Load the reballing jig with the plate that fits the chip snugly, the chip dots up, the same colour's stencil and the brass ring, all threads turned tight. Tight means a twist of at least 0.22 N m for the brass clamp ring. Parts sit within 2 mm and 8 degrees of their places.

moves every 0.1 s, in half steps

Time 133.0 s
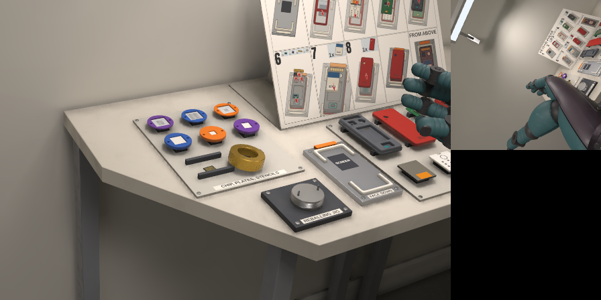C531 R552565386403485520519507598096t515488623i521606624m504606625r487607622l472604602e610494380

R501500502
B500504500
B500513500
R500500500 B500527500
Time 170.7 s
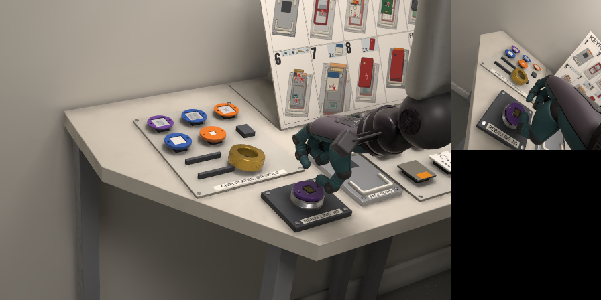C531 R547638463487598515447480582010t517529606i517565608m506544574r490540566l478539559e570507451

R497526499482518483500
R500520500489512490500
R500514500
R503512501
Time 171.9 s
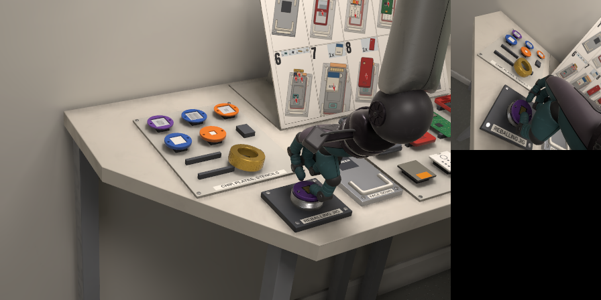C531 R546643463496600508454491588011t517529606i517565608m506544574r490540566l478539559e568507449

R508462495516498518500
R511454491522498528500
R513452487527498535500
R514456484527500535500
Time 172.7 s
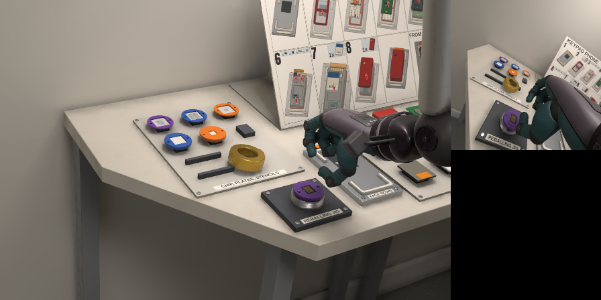C531 R547632461472592526458464583011t517529607i517565608m506544574r490540566l478539559e567512452

hold
hold
R486494511502496499500t499490500i499512500
R466488528503492498500t498489501i498513500
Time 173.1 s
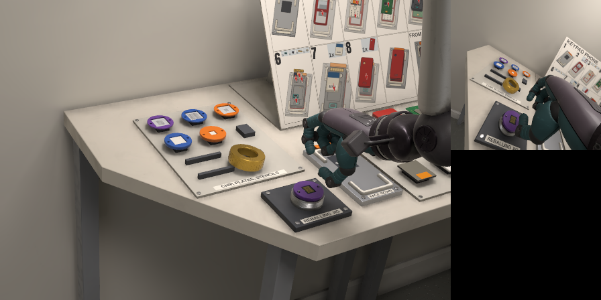C531 R546632462472592526458463583020t517523607i517572608m506544574r490540566l478539559e568512452

R438488552508484497500t499491501
R418492570511478498500t499495500
R404500581512474497500i500501500
R399504584513472499500
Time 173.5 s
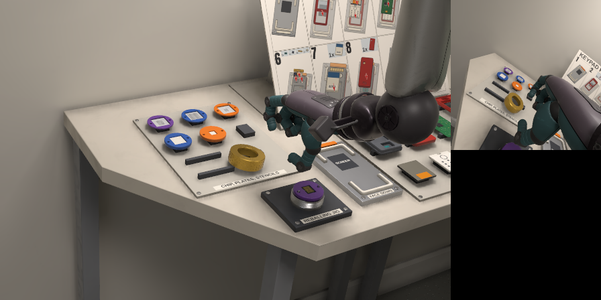C531 R532631474470591528447460575030t515516607i516578608m506544574r490540566l478539559e569509451

R397508585513472499500t500499500
R397510585514470496500
R399514587514472496500
R399516587514472496500
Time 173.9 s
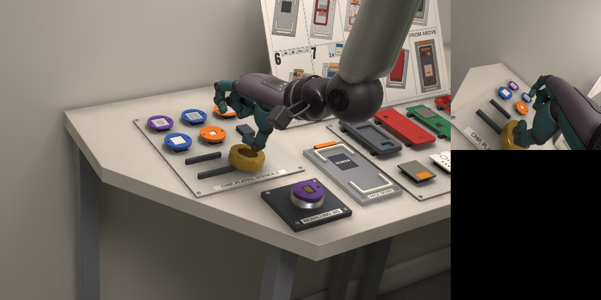C531 R514633488467590530435456562030t516516607i516578608m506544574r490540566l478539559e567512452

R403520582514474496500
R410520575510474494500
R424518564499478484500
R438516552487482475500
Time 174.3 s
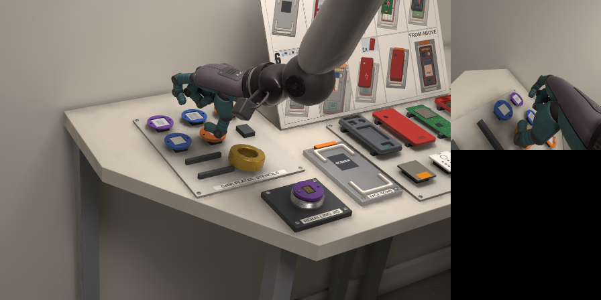C531 R499637500469591528424458550030t516516607i516578608m506544574r490540566l478539559e565519456

R448512544478486469500
R452514540474486466500
R453516538473486465500
R457520541473488465500
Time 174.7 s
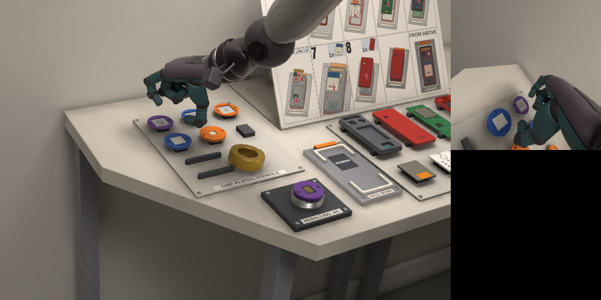C531 R491640506485598512414481548030t516516607i516578608m506544574r490540566l478539559e568523460

R467526537475490468500
R475528532479492473500
R488522519485494483500
hold
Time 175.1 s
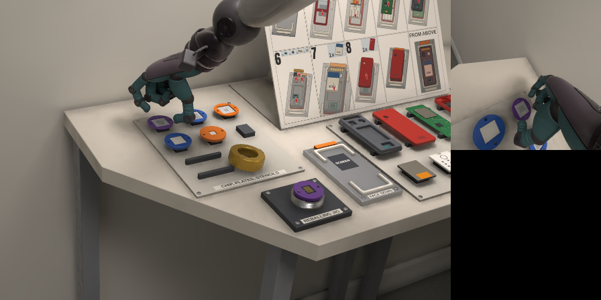C531 R487645511499600501411499545030t516516607i516578608m506544574r490540566l478539559e574535469

hold
R502498499
hold
hold
R501506497
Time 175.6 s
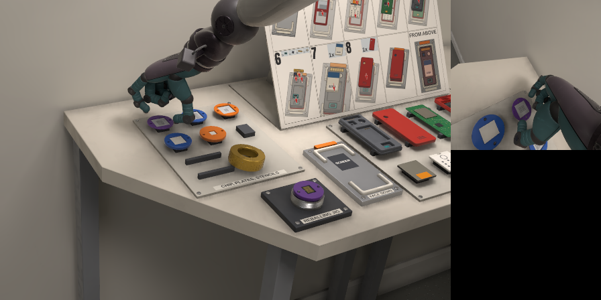C531 R487645511500600500411500545030t516516607i516578608m506544574r490540566l478539559e574537470

R501514497
R502518496
R502516496
hold
